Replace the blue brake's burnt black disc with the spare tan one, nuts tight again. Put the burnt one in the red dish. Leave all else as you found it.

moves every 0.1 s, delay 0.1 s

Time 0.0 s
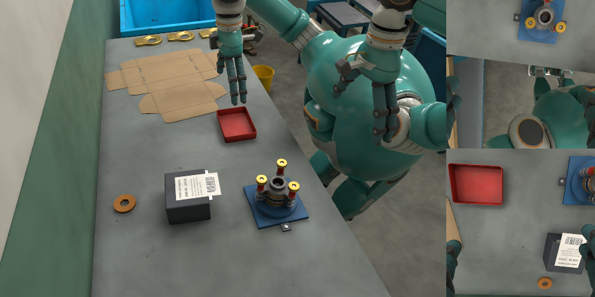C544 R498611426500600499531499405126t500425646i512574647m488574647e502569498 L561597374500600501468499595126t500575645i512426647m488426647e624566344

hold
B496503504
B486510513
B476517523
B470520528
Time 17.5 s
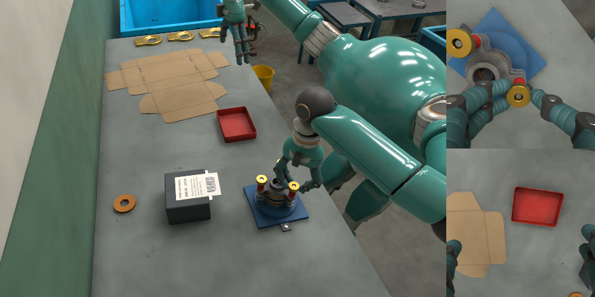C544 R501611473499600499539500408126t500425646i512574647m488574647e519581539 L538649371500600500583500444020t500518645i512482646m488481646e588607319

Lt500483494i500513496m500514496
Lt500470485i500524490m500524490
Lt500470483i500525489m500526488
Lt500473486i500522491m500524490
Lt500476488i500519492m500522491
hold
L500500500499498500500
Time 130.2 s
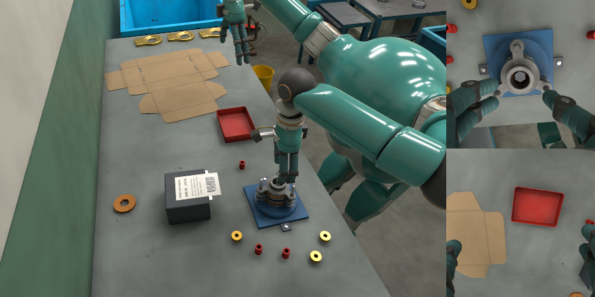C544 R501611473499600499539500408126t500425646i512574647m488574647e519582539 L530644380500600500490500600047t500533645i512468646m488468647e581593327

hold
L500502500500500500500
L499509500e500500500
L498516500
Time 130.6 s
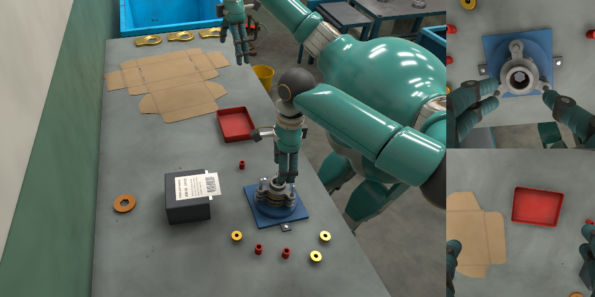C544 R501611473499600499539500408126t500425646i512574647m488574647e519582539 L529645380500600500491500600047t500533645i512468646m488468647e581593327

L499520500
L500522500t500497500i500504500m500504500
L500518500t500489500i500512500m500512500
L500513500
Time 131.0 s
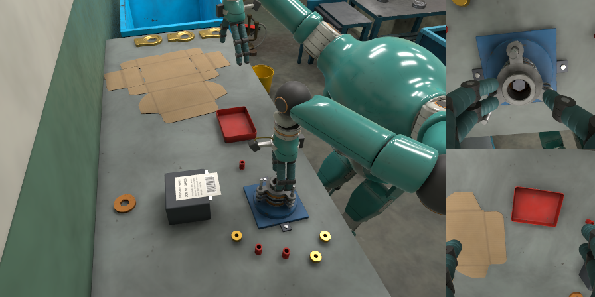C544 R501611473499600499539500408126t500425646i512574647m488574647e519582539 L529653380500600500491500600047t500532645i512469646m488468647e581595326

L500506500t500494499i500505499m500505499
Lt500486495i500510496m500510496
Lt500476490i500518493m500519493
Lt500474489i500520493m500521493
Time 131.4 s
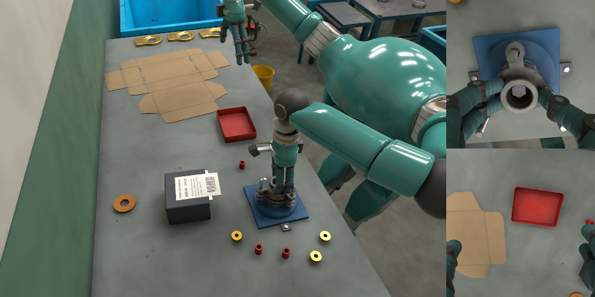C544 R501611473499600499539500408126t500425646i512574647m488574647e519582539 L529656380500600500491500600034t500526645i512475646m488475647e580597326

Lt500472488i500523493m500523492
hold
L500499500
L500492500
L500483500500500500500
L500476500
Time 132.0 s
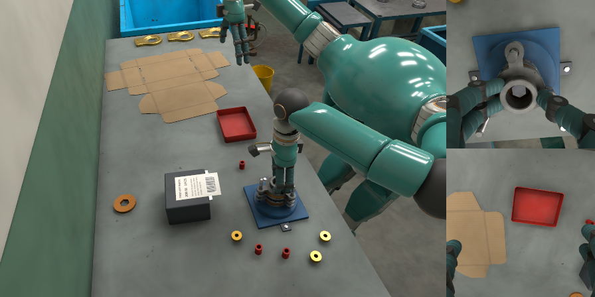C544 R501611473500600499539500408126t500425646i512574647m488574647e519582539 L529655380500600500491500600032t500524644i512475646m488475646e580597326

L500472501
L500472500
L500474502e501487505
L501481510e497487508
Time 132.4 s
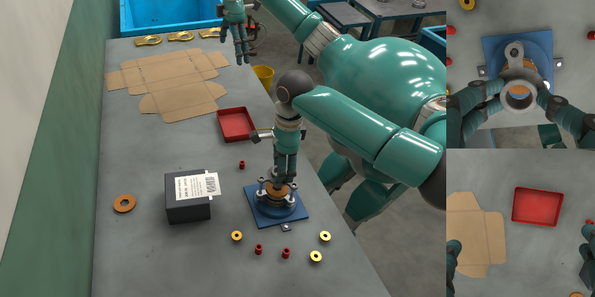C544 R501611473499600499539500408126t500425646i512574647m488574647e519582539 L529644380500600500491500600032t500524644i512475646m488475646e581593327

L503488520
L504495534
L505497546
L506499551
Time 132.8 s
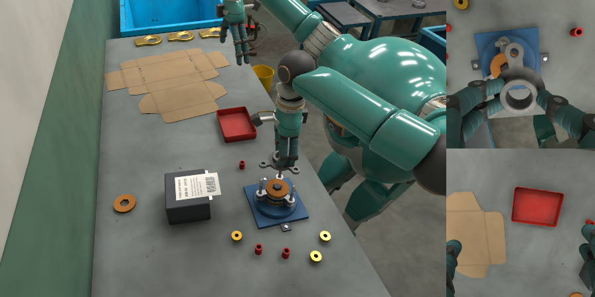C544 R501611473499600500539500408126t500425646i512574647m488574647e519581539 L530638389500600500491500600032t500524644i512475646m488475646e577588332

L506500551e476489530
L506507546e478493528
L505516539e479501524
L503531529e481509518
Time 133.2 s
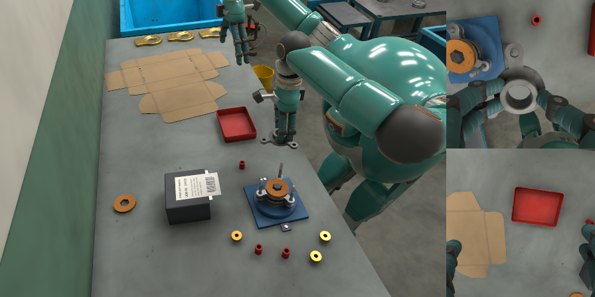C544 R501611473499600499539500408126t500425646i512574647m488574647e519581539 L533640411500600499491501600032t500524644i512475646m488476646e566584344

L502543521e483515512
L502548513e485520506
L502548507e487523502
L501541503e490521501
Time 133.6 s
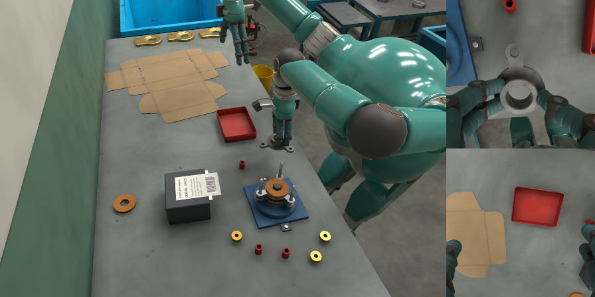C544 R501611473499600499539500408126t500425646i512574647m488574647e519582539 L534657421500600499491501600032t500524644i512475646m488476646e558591351

L500531501e493516501
L500521500e496511500
L500513500t500479492i500518494m500517495e498507499
L500507499t500493498i500506499m500506499e499503500
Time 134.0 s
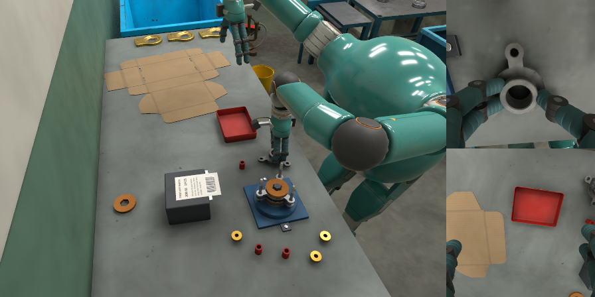C544 R501611473499600499539500408126t500425646i512574647m488574647e519581540 L534672422500600500491500600032t500524644i512475646m488476646e555598352

Lt500501500i500499500m500499500
Lt500502500i500498500m500498500
Lt500503500i500497500m500497500
Lt500503500i500496500m500495500
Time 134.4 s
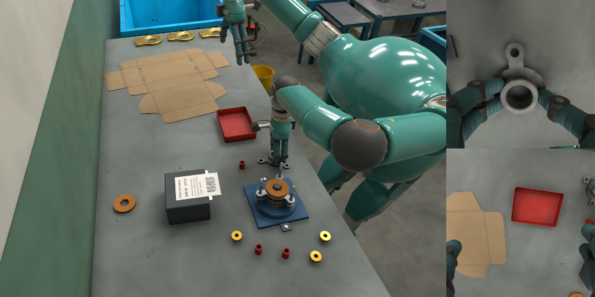C544 R501611473499600499539500408126t500425646i512574647m488574647e519581539 L534673421500600499491501600035t500527645i512474646m488474646e555599352

Lt500505500i500493500m500494500
L501501500t500505501i500493501m500493501
Lt500505501i500493501m500493501
Lt500503501
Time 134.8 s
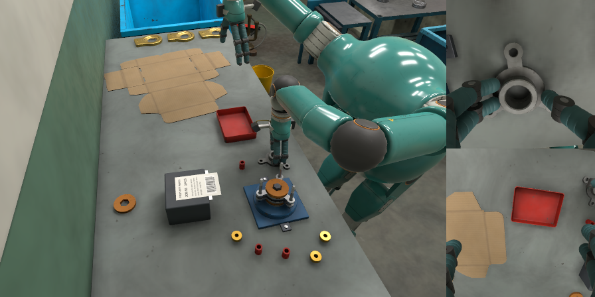C544 R501611473499600499539500408126t500425646i512574647m488574647e519581539 L534673421500600499491500600045t500532645i512469646m488470646e555599352

Lt500501500m500495501
Li500496500
hold
Li500499500
Li500502500
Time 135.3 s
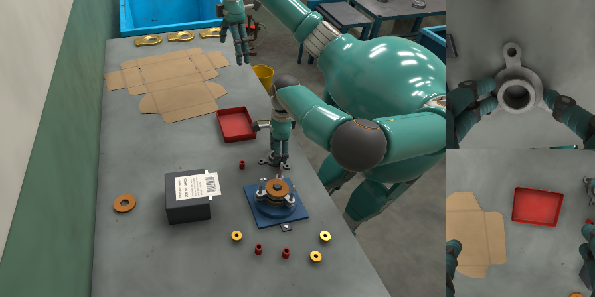C544 R501611473499600499539500408126t500425646i512574647m488574647e519581539 L534673421500600499491501600050t500534645i512465647m488467646e555599352

L500500500i500503500
L500493500i500503500m500498501
L500483499
L500472498m500502500
L500464496t500505500i500495500m500497499
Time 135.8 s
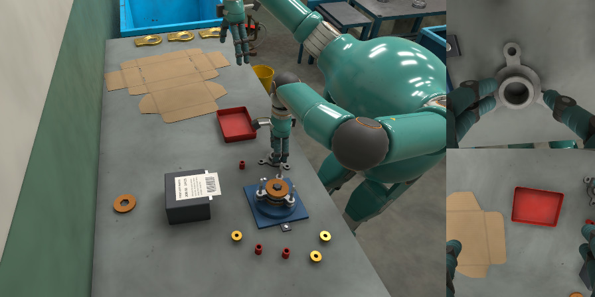C544 R501611473499600499539500408126t500425646i512574647m488574647e519581539 L534670421500600500491500600050t500534645i512467647m488465647e555597352

L499457490t500509500i500492500m500494499
L497455481500501500500t500508500i500492500
L495463469
L494473459m500498500e526493473
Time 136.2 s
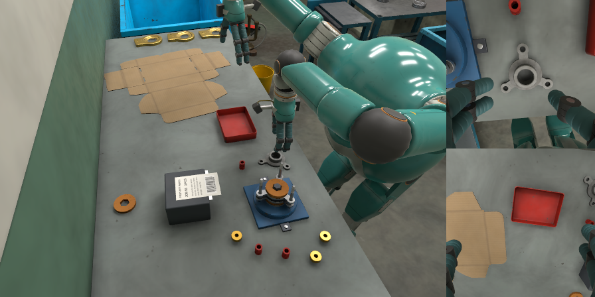C544 R501611473499600499539500408126t500425646i512574647m488574647e519581540 L534652417500600500492500600062t500540645i512462647m488461646e561589348

L494485452500501499500e527499471
L493495449e526505472
L493500450499501500500
L494501453499501500500
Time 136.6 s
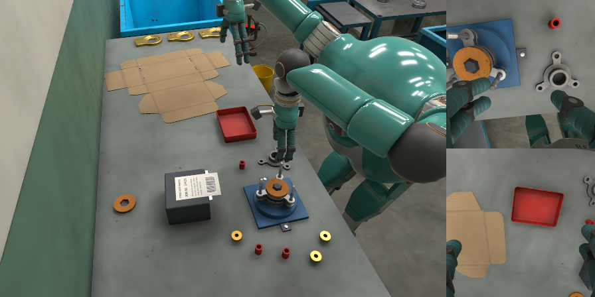C544 R501611473499600499539500408126t500425646i512574647m488574647e519581540 L531644397500600501493499600065t500542645i512459647m488459646e573589335

L495500465500501500500
L497500477
L498500489
L499500497499500500500
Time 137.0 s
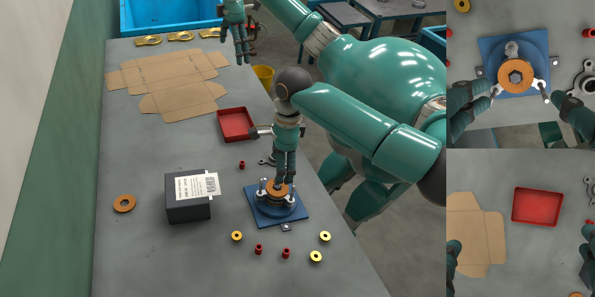C544 R501611473499600499539500408126t500425646i512574647m488574647e519582539 L529644381500600501494499600065t500542645i512459647m488459646e581592328

hold
hold
L499506500
L498513500
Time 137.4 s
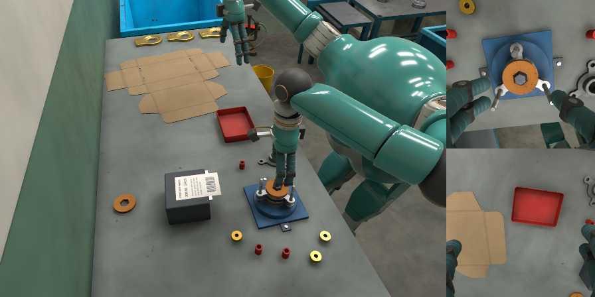C544 R501611473499600499539500408126t500425646i512574647m488574647e519582539 L528644380500600500494500600065t500542645i512459647m488459646e581592327

L498518500
L499521500
L500522500
L500522500e499506498
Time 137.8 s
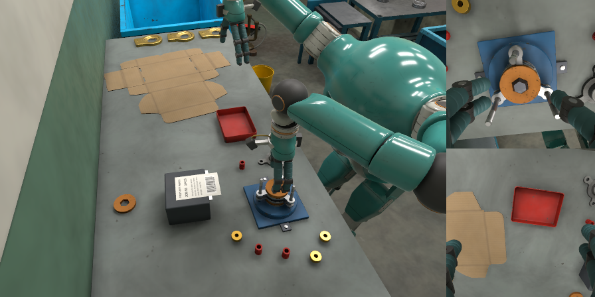C544 R501611473499600499539500408126t500425646i512574647m488574647e519582539 L528652380500600500494500600065t500542645i512459647m488459646e580595327

L500520501
L500518500t500496500i500504500m500504500
L500515500t500497500i500502500m500502500
L500511500t500494500i500504500m500504500
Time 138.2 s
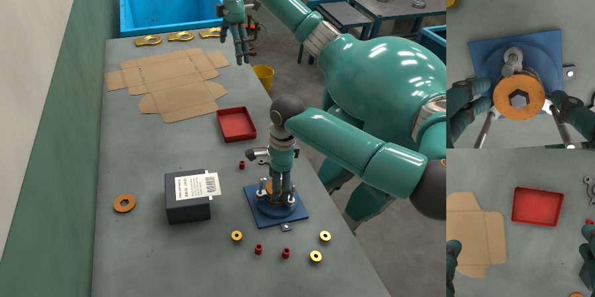C544 R501611473499600499539500408126t500425646i512574647m488574647e519581540 L528661380500600500494500600065t500542645i512460647m488460646e579598326

Lt500497500i500503500m500503500
Lt500495500i500505500m500501500
L500500500t500501500i500505500
Li500505500
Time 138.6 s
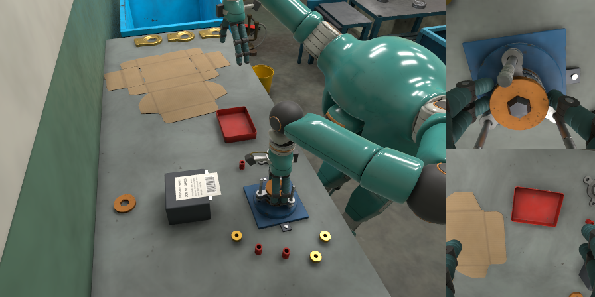C544 R501611473499600499539500408126t500425646i512574647m488574647e519581540 L528664380500600500494500600057t500537645i512464647m488461646e578600326

Lt500496500i500503500m500504500
Lt500488498i500507498m500509499
Lt500481496i500512497m500513498
Lt500481496i500513497m500514498
Lt500481496i500514498m500515498
Lm500516498
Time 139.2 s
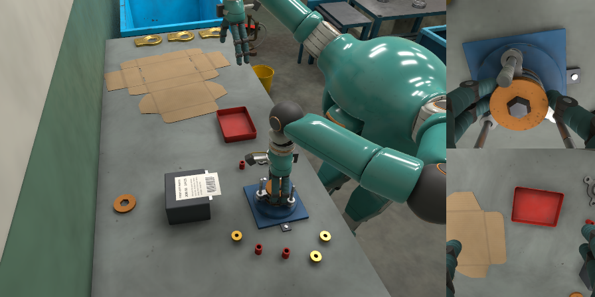C544 R501611473499600499539500408126t500425646i512574647m488574647e519581540 L528664380500600500494500600052t500535645i512468647m488463646e578600326

hold
L500498500
L500495500
L500490500
L501485500
L501480500
